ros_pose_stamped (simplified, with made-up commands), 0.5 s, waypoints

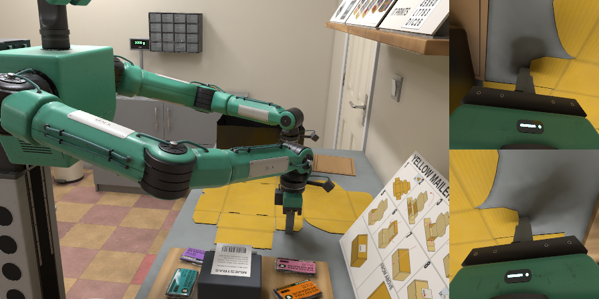R 712 -58 12, 0 1 -100, 3 -100 -1, 0. L 702 350 12, -1 1 -100, 3 -100 -2, 0. Base. Camera 671 -1047 565, -13 94 -32, 99 15 2
right_pose: {position: {x: 0.7122, y: -0.0580, z: 0.0121}, orientation: {x: -1.000, y: -0.017, z: 0.000, w: 0.004}}
right_gripper: {position: 0.0000}
left_pose: {position: {x: 0.7019, y: 0.3500, z: 0.0122}, orientation: {x: -1.000, y: -0.013, z: 0.005, w: 0.007}}
left_gripper: {position: 0.0000}
base: {forward: 0.0000, left: 0.0000, turn_left: 0.000}

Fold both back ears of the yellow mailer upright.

right_pose: {position: {x: 0.7173, y: -0.0653, z: 0.0221}, orientation: {x: -1.000, y: -0.008, z: 0.002, w: 0.020}}
right_gripper: {position: 0.0001}
left_pose: {position: {x: 0.7141, y: 0.3356, z: 0.0222}, orientation: {x: -1.000, y: -0.009, z: 0.001, w: -0.016}}
base: {forward: 0.0002, left: -0.0004, turn_left: -0.002}
